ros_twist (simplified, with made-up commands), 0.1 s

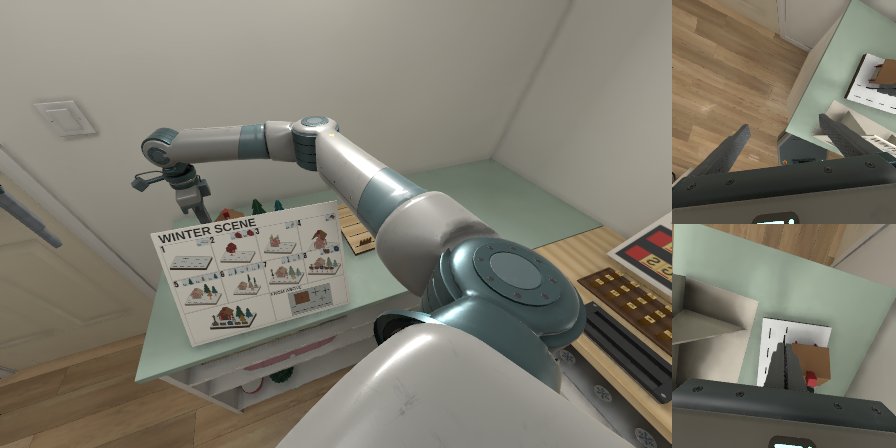R 719 -156 131, -1 0 -100, 94 -35 -1, 2. L 684 161 307, -1 0 -100, 9 -100 0, 128. Base. Head -47 44. Camera 113 -59 625, 49 -53 -70, -73 -68 0

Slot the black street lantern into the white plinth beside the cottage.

right_twist: {linear: {x: -0.001, y: 0.007, z: -0.063}, angular: {x: 0.00, y: 0.00, z: 0.00}}
right_gripper: {position: 0.000}
left_twist: {linear: {x: 0.000, y: 0.004, z: 0.000}, angular: {x: 0.00, y: 0.00, z: 0.00}}
left_gripper: {position: 0.128}
cmd_vel: {linear: {x: 0.000, y: 0.000}, angular: {z: 0.00}}
head: {pan: 0.00, tilt: 0.00}
